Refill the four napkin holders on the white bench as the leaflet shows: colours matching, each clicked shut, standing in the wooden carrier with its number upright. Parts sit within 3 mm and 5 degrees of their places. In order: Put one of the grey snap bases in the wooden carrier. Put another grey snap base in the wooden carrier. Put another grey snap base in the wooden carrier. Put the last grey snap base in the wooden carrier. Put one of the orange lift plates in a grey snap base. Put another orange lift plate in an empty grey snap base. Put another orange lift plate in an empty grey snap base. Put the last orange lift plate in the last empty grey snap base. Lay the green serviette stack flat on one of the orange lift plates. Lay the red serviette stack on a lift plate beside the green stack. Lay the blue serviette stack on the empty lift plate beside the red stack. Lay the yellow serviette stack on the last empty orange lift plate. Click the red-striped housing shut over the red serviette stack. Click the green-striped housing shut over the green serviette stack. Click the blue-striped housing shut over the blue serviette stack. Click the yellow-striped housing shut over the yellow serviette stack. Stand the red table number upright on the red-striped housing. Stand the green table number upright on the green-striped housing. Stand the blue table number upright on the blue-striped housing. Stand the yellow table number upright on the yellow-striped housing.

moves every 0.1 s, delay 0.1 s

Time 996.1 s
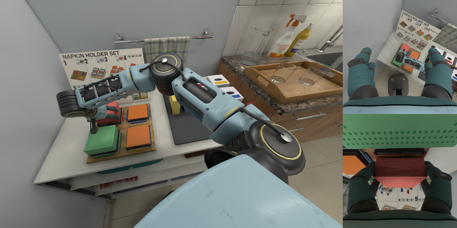C548 R419608343490585552402500481091t518447633i519554633m481553633r481447633e498543326 L429472300463577552578494563111t519566631i519434631m481434631r481566631e447487220 E459549

Rt500497500i500503500m500503500r500497500
R501499498t500496501i500504501m500504501r500496501
R501498499t500486497i500512497m500513497r500486497
Rt500485495i500513495m500515495r500485495
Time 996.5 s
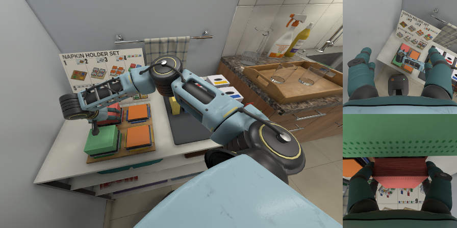C548 R419609343490585552402500481107t518439633i519562632m481560633r481441633e498544326 L429472300463577552578494563111t519566631i519434631m481434631r481566631e447487220 E459549

Ri500511495m500510496r500490496
Rt500496498i500504498m500504498
Rt500501500
Ri500499501
hold
R501497499r500499500
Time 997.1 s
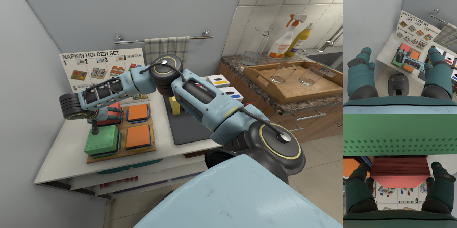C548 R419609343490585552402500481112t518430629i519571629m481570629r481431629e498544326 L429472300463577552578494563111t519566631i519434631m481434631r481566631e447487220 E459549

R501487499499501501500
R503476500498502502500t500497499i500502499m500502499r500498499e505487502
R511469503493506504500r500498499
R521467507489510507500t500498499m500502499
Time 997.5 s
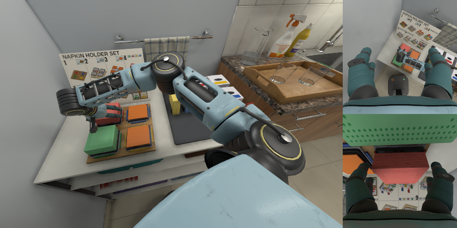C548 R420603343489586550401497483112t518428628i519571629m481571628r481429628e501540327 L429472300464577552578494563111t519566631i519434631m481434631r481566631e447487220 E459549

R531470510485512509500
R537473512484513510500
R541477513483514511500
R542480514483514511500
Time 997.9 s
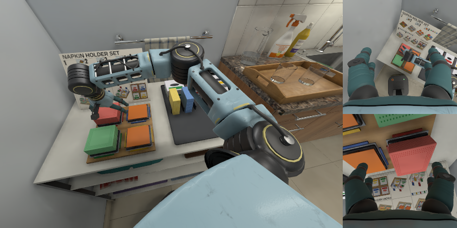C548 R432593346484592535401483500112t518428628i519572628m481571628r481428628e516537335 L429472300464577553578494563111t519566631i519434631m481434631r481566631e447487220 E459549

R544482514483514510500e556501516
R545483515484514510500e555500511
R546484514484514510500
R547485514483514510500
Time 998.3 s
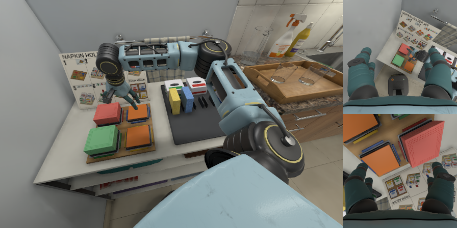C548 R447587351476595521406472520112t518428628i519572628m481571628r481428628e536537340 L429472300464577552578494563111t519566631i519434631m481434631r481566631e447488221 E459549

R547486515483514510500
R547488515483514510500
R548489515483514510500
R548490514483514510500
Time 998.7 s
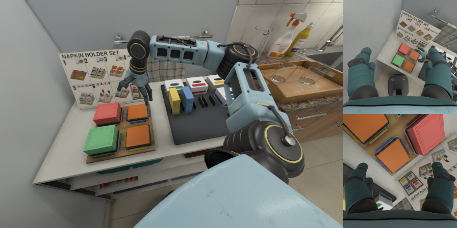C549 R463583356466594506415467541112t518428628i519572628m481571628r481428628e556541339 L429472300463577552578494563111t519566631i519434631m481434631r481566631e447488221 E459549

R548490514483514510500
R548491514483514510500
R548492515484514510500
R548493514484513510500
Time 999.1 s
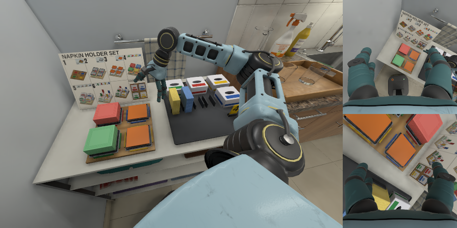C549 R479579361454589495428467561112t518428628i519572628m481571628r481428628e572546333 L429472300463577552578494563111t519566631i519434631m481434631r481566631e447488221 E459549

R547494514484513510500
R547495514483513510500
R546496514483514510500
R546498514484514510500
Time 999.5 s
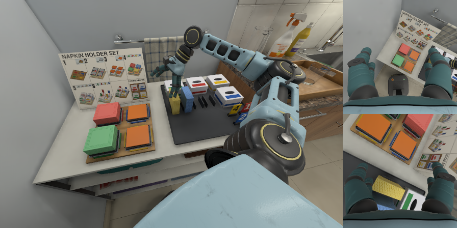C548 R495577366442580486444472578112t518428628i519572628m481571628r481428628e584549326 L429472300463577552578494563111t519566631i519434631m481434631r481566631e446488221 E459549

R545499513484514510500
R544500512484513511500
R543502512484513511500
R541505512484513510500
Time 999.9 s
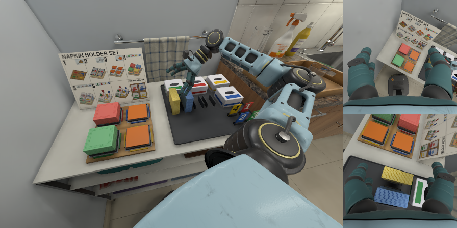C548 R510577371429568482461483590112t518428628i519572628m481571628r481428628e592551318 L429472300463577552578494563111t519566631i519434631m481434631r481566631e446488221 E459549

R538510511484514510500
R533514509485513510500
R524520506488511508500
R515523503491508506500e503505495
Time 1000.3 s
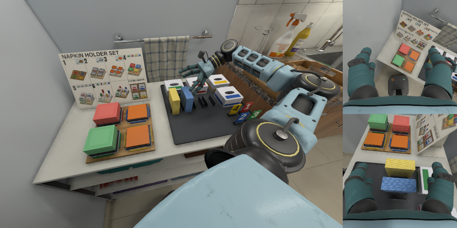C548 R522582375419556483477496597112t518428628i519572628m481571628r481428628e596552313 L429472300463577552578494563111t519566631i519434631m481434631r481566631e446488221 E459549

R507519500 Le499498498
R502512499
R500505499
hold
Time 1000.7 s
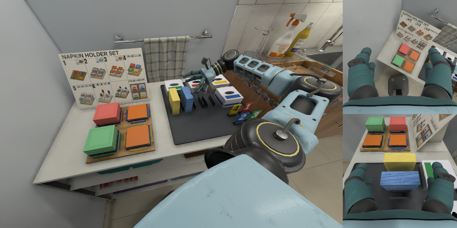C549 R524588375417553483480500598112t518428628i519572628m481571628r481428628e596552313 L429472300463577552578494563111t519566631i519434631m481434631r481566631e446487221 E459549

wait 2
L500500498
hold
R499498498
hold
R499499498
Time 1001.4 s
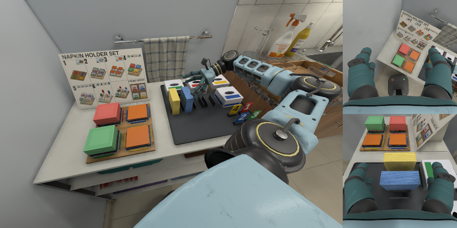C548 R524588375417553483480500598112t518428628i519572628m481571628r481428628e596552313 L429472300463577552578494563111t519566631i519434631m481434631r481566631e446487221 E459549

hold
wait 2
R500507498
R500516498
R500525498
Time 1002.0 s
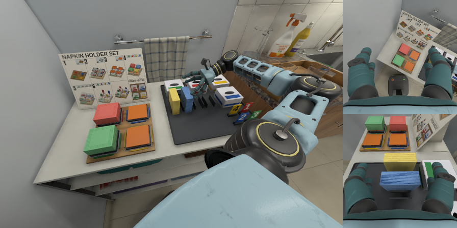C548 R523589375417553483480500598112t518428628i519572628m481571628r481428628e596552313 L429472300463577552578494563111t519566631i519434631m481434631r481566631e446487221 E459549

R500528499
R500526499
R500522499
R500515498
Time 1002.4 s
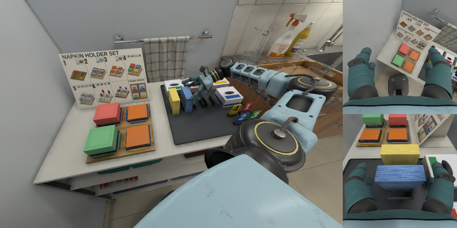C549 R523598375417553483480500598112t518428628i519572628m481571628r481428628e595553314 L429472300463577552578494563111t519566631i519434631m481434631r481566631e446487221 E459549

R500509498500500499500
hold
hold
R500499499500500500500
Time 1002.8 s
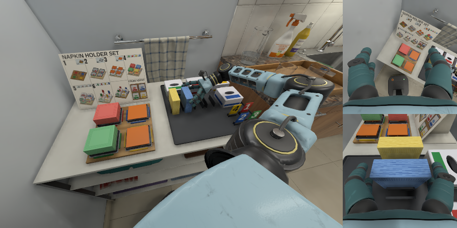C548 R523602375417553483480500598112t518428628i519572628m481571628r481428628e595553315 L429472300463577552578494563111t519566631i519434631m481434631r481566631e446487221 E459549

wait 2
Rt500505503i500492503m500494503r500507503
R499500499t500511504i500486503m500488503r500513503
Rt500511503r500513503
Rt500508501i500493501r500507501
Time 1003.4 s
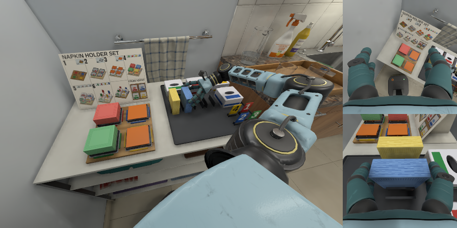C548 R523602375417553483480500598112t518434630i519564630m481564630r481436631e595553315 L429472300463577552578494563111t519566631i519434631m481434631r481566631e446487221 E459549

Rt500502501i500497501m500499501r500501501
Rt500507503i500487504m500489503r500511503
Rt500514504i500476505m500478504r500522504
R500498498t500520504i500468504m500470503r500530503
R500490498t500519503
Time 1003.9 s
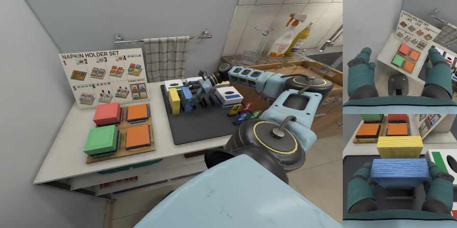C548 R523602375417553483480500598102t518441632i519559632m481557632r481443632e595553315 L429472300463577552578494563111t519566631i519434631m481434631r481566631e446487221 E459549

R500478499e502502496
R500460499501499499500i500475502r500525502e503502495
R498446498503497498500r500525502
R493438496507494496500
